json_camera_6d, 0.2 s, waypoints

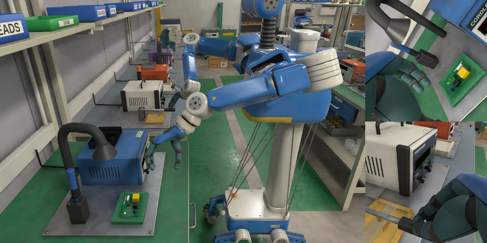R -71 -90 1481, -56 74 38, 2 -44 90, 0, tips 15 40 124, 21 50 126, 5 44 121. L -57 139 803, -3 98 20, 100 3 0, 59, tips 15 -10 125, 21 -84 125, 4 -84 125. Base. Camera 655, -2 -90 -44
{"right": {"position": [-0.071, -0.090, 1.481], "rotation": [-0.827, -0.513, -0.229, 0.023, -0.439, 0.898], "gripper": 0.000, "thumb": [0.015, 0.040, 0.124], "index": [0.021, 0.050, 0.126], "middle": [0.005, 0.044, 0.121]}, "left": {"position": [-0.057, 0.139, 0.803], "rotation": [0.009, -0.197, 0.980, 1.000, 0.028, -0.004], "gripper": 0.059, "thumb": [0.015, -0.010, 0.125], "index": [0.021, -0.084, 0.125], "middle": [0.004, -0.084, 0.125]}, "base": [0.000, 0.000, 0.000]}

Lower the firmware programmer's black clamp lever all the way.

{"right": {"position": [-0.069, -0.108, 1.474], "rotation": [-0.832, -0.506, -0.226, 0.022, -0.438, 0.899], "gripper": 0.002, "thumb": [0.015, 0.035, 0.124], "index": [0.021, 0.058, 0.128], "middle": [0.004, 0.058, 0.126]}, "left": {"position": [-0.059, 0.139, 0.804], "rotation": [0.010, -0.196, 0.981, 1.000, 0.026, -0.005], "gripper": 0.060, "thumb": [0.015, -0.009, 0.125], "index": [0.021, -0.085, 0.126], "middle": [0.004, -0.084, 0.125]}, "base": [0.000, 0.000, 0.000]}
